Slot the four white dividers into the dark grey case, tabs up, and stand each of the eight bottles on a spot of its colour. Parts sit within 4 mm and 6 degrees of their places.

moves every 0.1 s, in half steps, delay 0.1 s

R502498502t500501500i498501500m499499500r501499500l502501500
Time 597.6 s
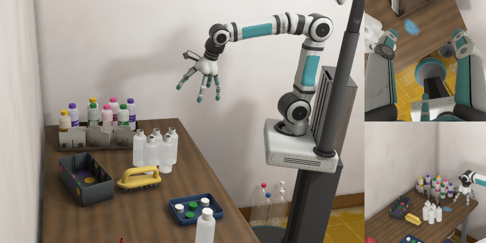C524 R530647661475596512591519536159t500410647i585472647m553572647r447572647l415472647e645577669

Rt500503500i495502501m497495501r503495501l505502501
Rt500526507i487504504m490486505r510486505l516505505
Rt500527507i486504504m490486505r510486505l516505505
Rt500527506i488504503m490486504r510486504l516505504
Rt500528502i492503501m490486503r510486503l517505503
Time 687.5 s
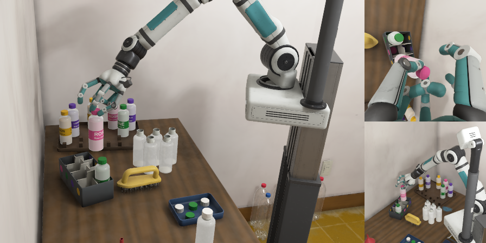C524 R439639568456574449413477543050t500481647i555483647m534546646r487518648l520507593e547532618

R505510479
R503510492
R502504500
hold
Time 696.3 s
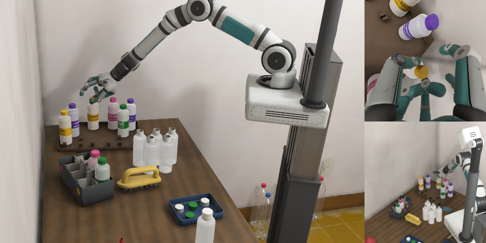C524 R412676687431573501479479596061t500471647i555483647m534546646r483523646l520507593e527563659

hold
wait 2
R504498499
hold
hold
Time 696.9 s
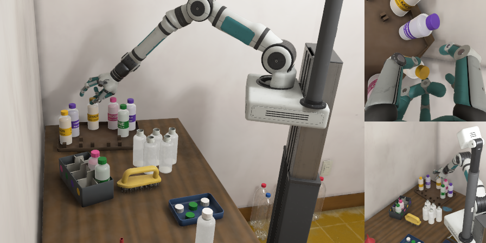C524 R412675687431573501479479596061t500471647i555483647m534546646r483523646l520507593e527562659

hold
Rt500510500r504494501
hold
Rr504494500
Rt500504500
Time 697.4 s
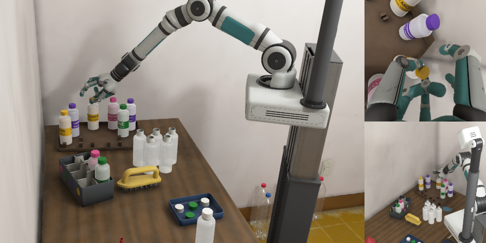C524 R412675687431573501479479596052t500479647i555483647m534546646r486519648l520507593e527562659

Rt500506499r504495498
Rt500508498r506492497
Rt500509497r507490496
Rt500509496r507488494
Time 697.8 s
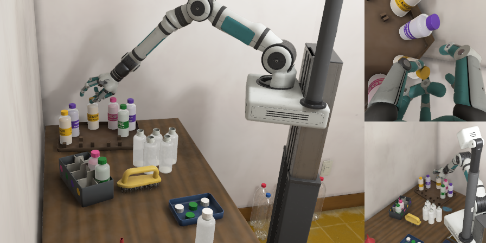C524 R412675687431573501479479596051t500482648i555483647m534546646r487520648l520507593e527562659

Rt500508495r507486493
Rt500508493r505485493
hold
R502498498
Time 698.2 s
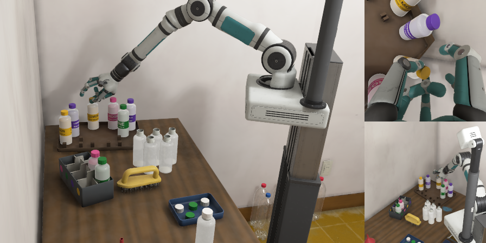C524 R412676687431573501479479596050t500481646i555483647m534546646r488519648l520507593e527562659

R502496498
R502490500
R504480501
R504466501
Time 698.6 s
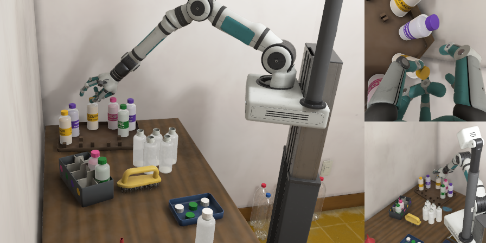C524 R412674687431573501479479596050t500481645i555483647m534546646r487518648l520507593e528561659

R504460501
R504462501
R504476501
R504486501
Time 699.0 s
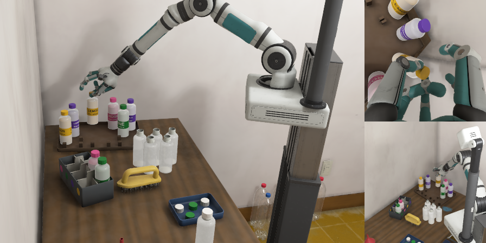C524 R412667687431573501479479596051t500481645i555483647m534546646r486518648l520507593e530557658

hold
hold
hold
R503496492500498500500
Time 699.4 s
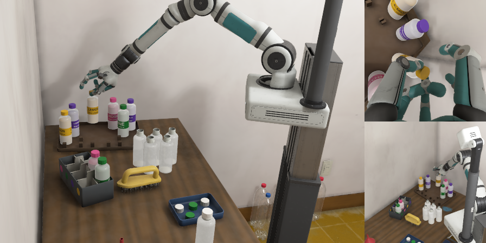C524 R412667687431573501479479596051t500481645i555483647m534546646r486518648l520507593e530557658

R507492483500496500500
R511488465500492502500
R513482451500490502500
R516478434502486500500
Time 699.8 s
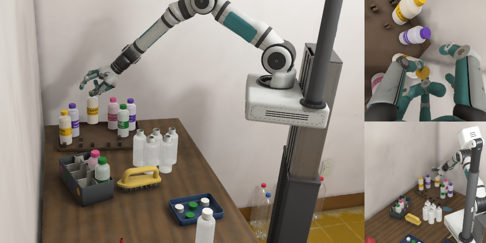C524 R414664679431572497473478594051t500481645i555483647m534546646r486518648l520507593e531554656

R518474418502482500500
R522472406502480500500
R523470398502480500500
R523470396500480500500
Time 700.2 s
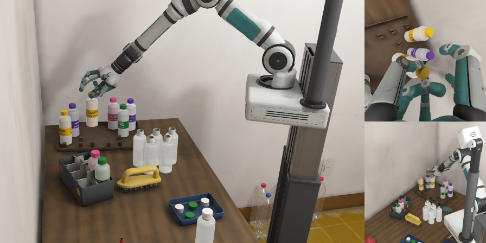C524 R417659657432572488460477589051t500481645i555483647m534546646r486518648l520507593e534546648

R523470398500478500500
R525470399500478502500
R525468399502478502500
R523468400502478500500
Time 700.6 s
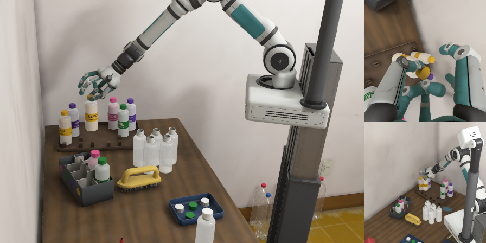C524 R421653637433572479448475582051t500481645i555483647m534546646r486518648l520507593e538539640

R521468400500478500500
R523470398500478500500
R523468398502480502500
R523470400502480502500
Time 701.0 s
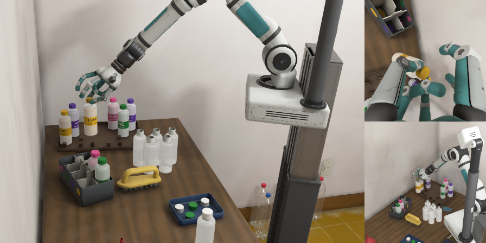C524 R425647614437572470436474572051t500481645i555483647m534546646r486518648l520507593e542535632

R523470400500478502500
R523468400500478502500
R522468402500478502500
R521474410500480500500
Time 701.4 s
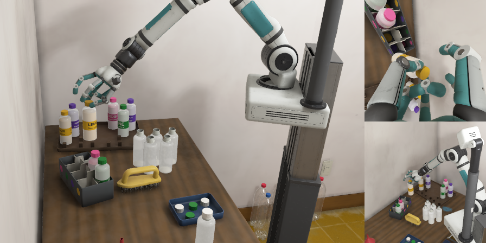C524 R430640589443571460424472559051t500481645i555483647m534546646r486518648l520507593e545532625

R517480422500484500500
R515490439500486502500
R512502457500490502500
R507510477500494500500
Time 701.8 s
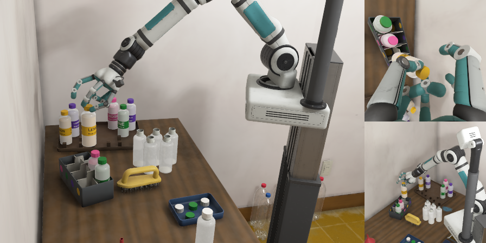C524 R432640576446571455420472552051t500481645i555483647m534546646r486518648l520507593e545533620

R503510490
R502506498
R504500503
hold
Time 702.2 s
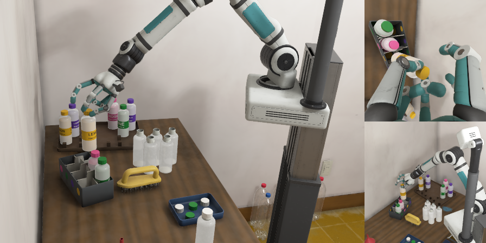C524 R432642575446572455419472552051t500481645i555483647m534546646r486518648l520507593e544534619

hold
hold
hold
hold
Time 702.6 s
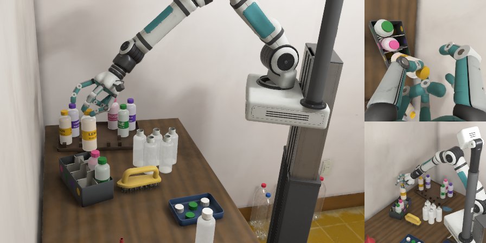C524 R432642575446571455419472552051t500481645i555483647m534546646r486518648l520507593e544534619

R503496505
hold
hold
hold
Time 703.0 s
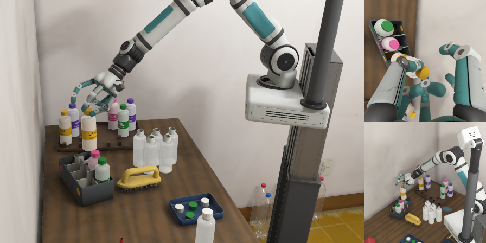C524 R432642576446571455419472552051t500481645i555483647m534546646r486518648l520507593e544534619

R502504500500500502500
R502516500502500502500
R502534502
R502544502
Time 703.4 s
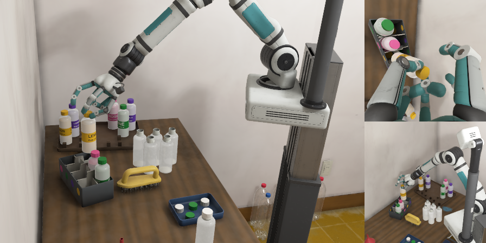C524 R432646575446571456419471552051t500481645i555483647m534546646r486518648l520507593e543535619

R504550503500502502500
R504544503
R504536503
R504530503
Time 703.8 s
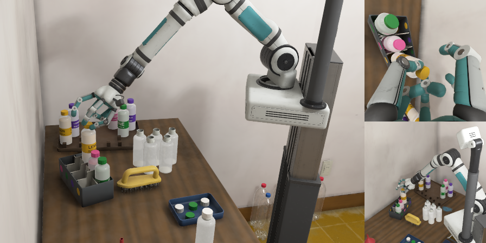C524 R432656575445571456420470552051t500481645i555483647m534546646r486518648l520507593e538540618

R504526503
R504528503
R504538503
R504550503
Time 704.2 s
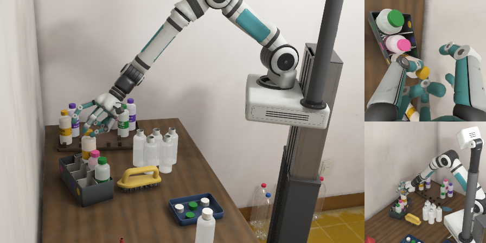C524 R432664575445571456420470552051t500481645i555483647m534546646r486518648l520507593e534544617

R504552503
R504548503
R502534502
R502518502
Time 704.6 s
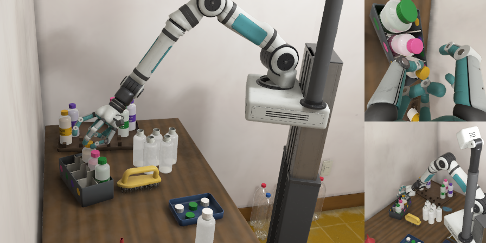C524 R431675575445571456420470552051t500481645i555483647m534546646r486518648l520507593e530551616

R504506503
hold
hold
hold
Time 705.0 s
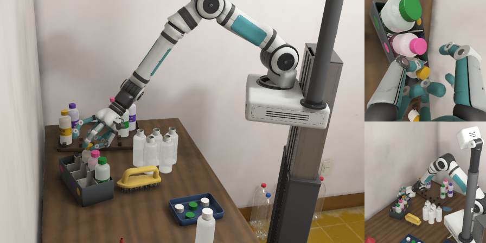C524 R431676575445571456420470552050t500481645i555483647m534546646r486518648l520507593e529552616

Rt500492500r497504500
Rt500487500r495506500
Rt500489498r496505499
Rt500493500r497505500
Rt500500501r500501500
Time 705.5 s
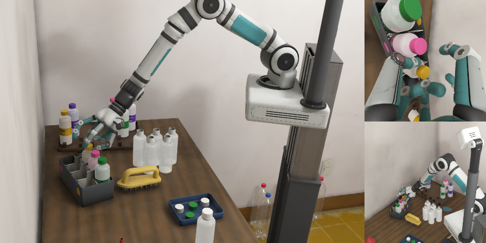C524 R432676576445571456420470552062t500470644i555483647m534546646r483523648l520507593e529552616

Rt500502502r501500500
Rr501499499
hold
hold
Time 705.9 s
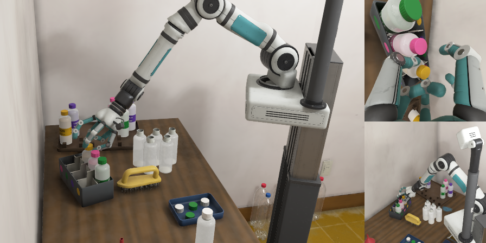C524 R432676575445571456420470552061t500471646i555483647m534546646r483523647l520507593e529552616

R502490500
R502478500
R504462503
R503450505
R498452514
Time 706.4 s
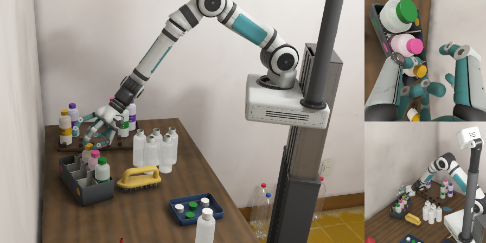C524 R432670575445571456420470552061t500471646i555483647m534546646r483523647l520507593e532547617

R490460527500504500500
R481472550498508498500
R474482571498512498500
R467490586498514500500
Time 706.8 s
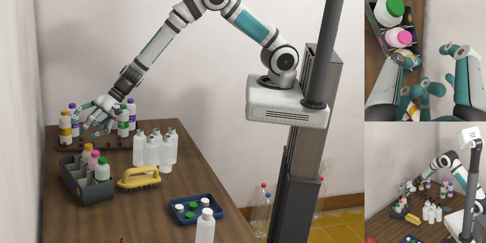C524 R428663583444571458422471556061t500471646i555483647m534546646r483523647l520507593e534545621

R462494594498514500500
R462498596498514500500
R462498596498516500500
R464496596498516500500
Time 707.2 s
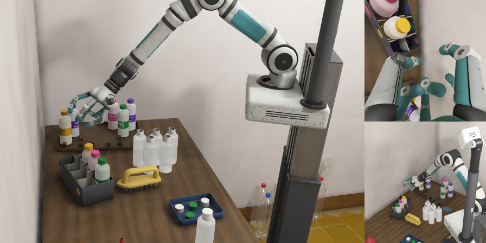C524 R420663604440571463428473564061t500471646i555483647m534546646r483523647l520507593e531547630

R464496596498516500500
R462496598498516500500
R462496596498516500500
R462496596496516499500
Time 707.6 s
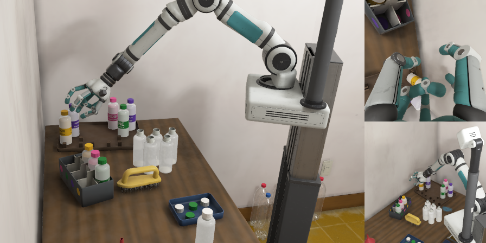C524 R411662625436571469436474573061t500471646i555483647m534546646r483523647l520507593e528552638

R462496596496516501500
R464496596498516502500
R464496596498516500500
R462496594498516500500
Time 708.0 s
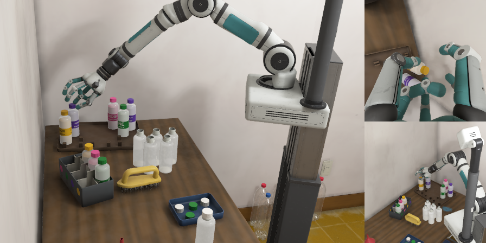C524 R403662646433570475445476580061t500471646i555483647m534546646r483523647l520507593e526558647

R465500590498516500500
R471508575500512502500
R480516556500510502500
R489520531
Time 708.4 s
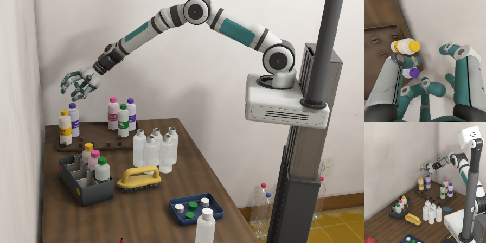C524 R395664665431570481454478586061t500471646i555483647m534546646r483523647l520507593e523567653

R496516514
R501508504
hold
hold
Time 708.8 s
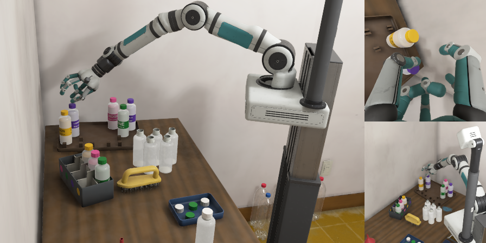C524 R394666667431570482455478586061t500471646i555483647m534546646r483523647l520507593e522570654

hold
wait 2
R502498498
hold
hold
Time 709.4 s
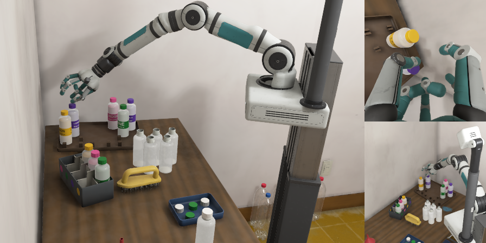C524 R394667666431570482455478586061t500471646i555483647m534546646r483523647l520507593e522570654

hold
R504506501500502500500
R506516503
R506528503
R504534503498502500500
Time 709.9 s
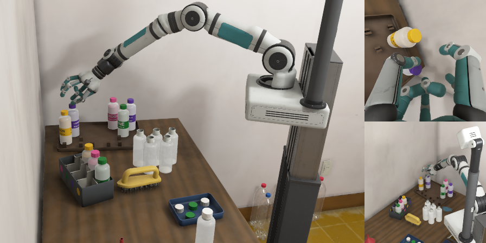C524 R395670667431570483456478587061t500471646i555483647m534546646r483523647l520507593e521572654

R502530500
R502520500
R504508501
hold
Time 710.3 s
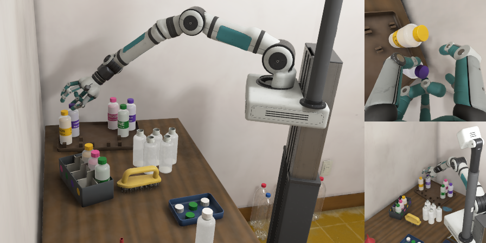C524 R395675667431570483456478587061t500471646i555483647m534546646r483523647l520507593e520575654

hold
hold
Rt500508501r505494500
Rt500510501
Rt500509500
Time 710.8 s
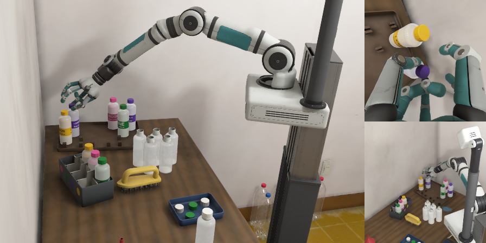C524 R395675667431570483456478587054t500477647i555483647m534546646r486519647l520507593e520575654

hold
Rt500506498r502496499
Rt500508498r503493498
Rt500510497r504491497
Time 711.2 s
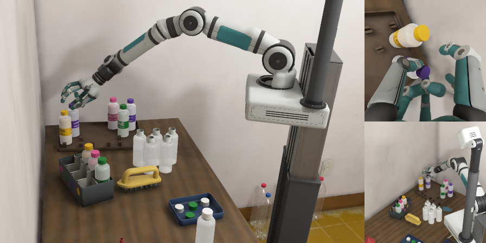C524 R395675667431570483456478587051t500481647i555483647m534546646r487520648l520507593e520575654

Rt500510496r504488495
Rt500509495r505485493
Rt500508494
hold
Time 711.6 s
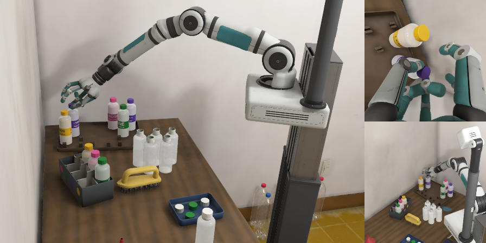C524 R395675667431570483456478587050t500482647i555483647m534546646r487519648l520507593e520575654

hold
R502490500
R502480500
R504466501
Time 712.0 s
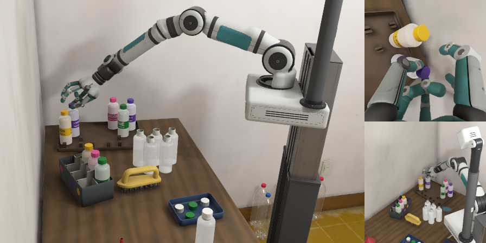C524 R394673667431570483456478587051t500481646i555483647m534546646r486518648l520507593e521574654

R504458501
R504460501
R504472501
hold
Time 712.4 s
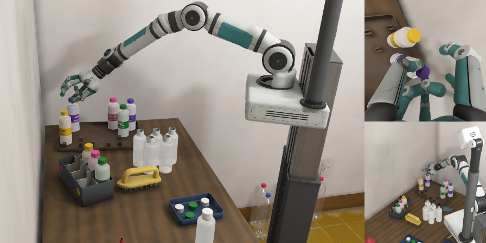C524 R395667667431570483456478587051t500481646i555483647m534546646r486518648l520507593e522570654

R504494501
hold
hold
R504490501
R502480500
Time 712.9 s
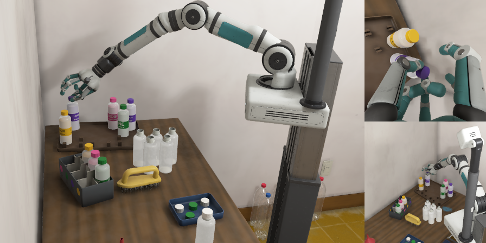C524 R395667667431570483456478587051t500481646i555483647m534546646r486518648l520507593e522569654

R502462500
R504446501
R504428503
R504418501
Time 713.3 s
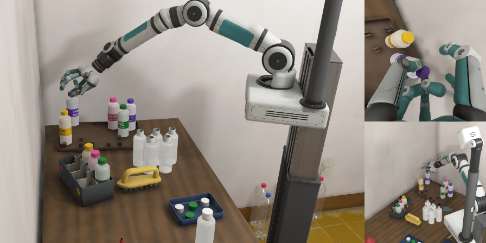C524 R395656667431570483456478587051t500481646i555483647m534546646r486518648l520507593e525563653

R504418499
R505426497500498500500
R508438487500496500500
R514450474502494502500
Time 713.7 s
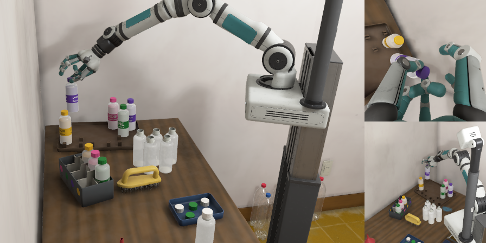C524 R395642666431570482456478587051t500481646i555483647m534546646r486518648l520507593e529555651

R521460454502492502500
R529468440502488500500
R534476422502484500500
R537486410502484502500
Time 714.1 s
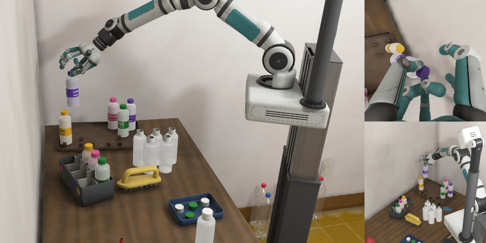C524 R399634654432570478450476583051t500481646i555483647m534546646r486518648l520507593e533546646

R540494405502482502500
R542498405502480500500
R542500403502480500500
R542502403502482502500
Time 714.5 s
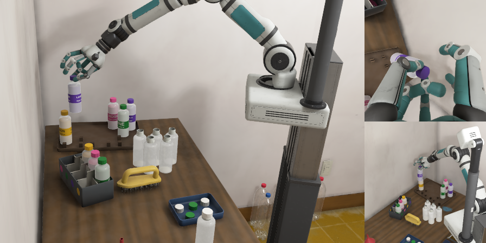C524 R408634630435569470438474574051t500481646i555483647m534546646r485518648l520507593e538540639

R542502405504482503500
R542502405504480503500
R540502405502480502500
R540504407500480502500
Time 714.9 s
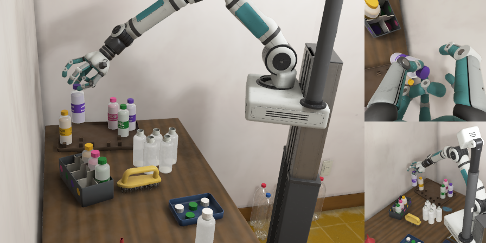C524 R415635611438569463430471565051t500481646i555483647m534546646r485518648l520507593e541536631

R539504413502482502500
R535506422502484502500
R529514440500488500500
R520520458500492500500
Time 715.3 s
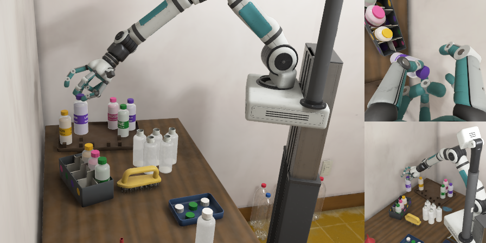C524 R422637592442569457423469555051t500481646i555483647m534546646r485518648l520507593e542535625

R511518477
R507514491500496500500
hold
hold
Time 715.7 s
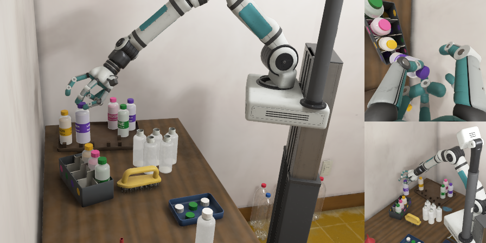C524 R424641587444569455421469552051t500481646i555483647m534546646r485517648l520507593e541536624

hold
R504496503
hold
hold
